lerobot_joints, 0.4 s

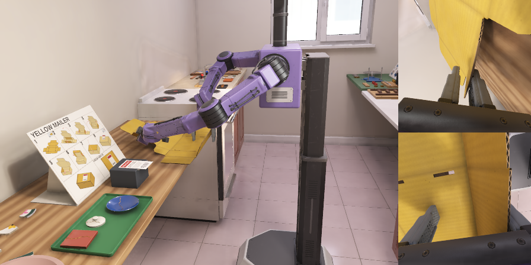R joints 89 24 62 102 -78 -73 11, 427 -53 854, 1 0 -100, -100 1 -1, 94. L joints 57 37 103 62 -15 -30 -37, 692 126 925, 57 -76 -31, 35 56 -75, 20. Torso joints 824. Base. Camera 29 1652 1439, 23 -93 -30, -97 -22 -5
{"right_j1.pos": 88.9, "right_j2.pos": 23.8, "right_j3.pos": 61.9, "right_j4.pos": 101.8, "right_j5.pos": -77.9, "right_j6.pos": -73.1, "right_j7.pos": 11.2, "right_grip.pos": 100, "left_j1.pos": 56.6, "left_j2.pos": 36.8, "left_j3.pos": 102.9, "left_j4.pos": 62.4, "left_j5.pos": -15.4, "left_j6.pos": -30.2, "left_j7.pos": -36.6, "left_grip.pos": 21, "t1.pos": 824.2, "forward.pos": 0.0, "left.pos": 0.0, "turn_left.pos": 0.0}

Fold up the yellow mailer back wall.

{"right_j1.pos": 88.1, "right_j2.pos": 23.6, "right_j3.pos": 62.0, "right_j4.pos": 100.6, "right_j5.pos": -76.4, "right_j6.pos": -73.1, "right_j7.pos": 9.5, "right_grip.pos": 100, "left_j1.pos": 55.5, "left_j2.pos": 41.9, "left_j3.pos": 108.2, "left_j4.pos": 69.0, "left_j5.pos": -14.0, "left_j6.pos": -45.1, "left_j7.pos": -46.5, "left_grip.pos": 31, "t1.pos": 823.7, "forward.pos": 0.0, "left.pos": 0.0, "turn_left.pos": 0.0}
